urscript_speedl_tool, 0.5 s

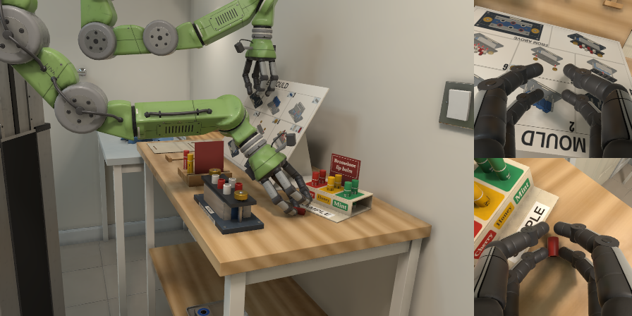R 153 319 811, 66 71 -25, -35 0 -94, 4, tips 19 -11 145, 18 9 145, -18 14 147, -18 -14 146. L 70 112 1183, 0 100 0, -55 0 84, 23, tips 18 19 147, 18 -20 146, -18 -19 146, -18 19 146. Base. Camera 346, 1 26 96, 100 -4 0

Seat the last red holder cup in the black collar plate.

speedl(in_tool([0.018, 0.014, -0.038, -0.13, -0.41, 0.16]), a=5) # right
rq_move(255) # right
set_thumb([-0.001, 0.000, 0.000]) # right
set_index([0.000, -0.001, 0.001]) # right
set_middle([0.000, -0.001, 0.000]) # right
set_ring([0.000, 0.002, 0.000]) # right
speedl(in_tool([0.000, 0.000, 0.000, 0.00, 0.00, 0.00]), a=5) # left
rq_move(209) # left
set_thumb([0.000, 0.000, 0.000]) # left
set_index([0.000, 0.000, 0.000]) # left
set_middle([0.000, 0.000, 0.000]) # left
set_ring([0.000, 0.000, 0.000]) # left
set_base([0.000, 0.000, 0.000])
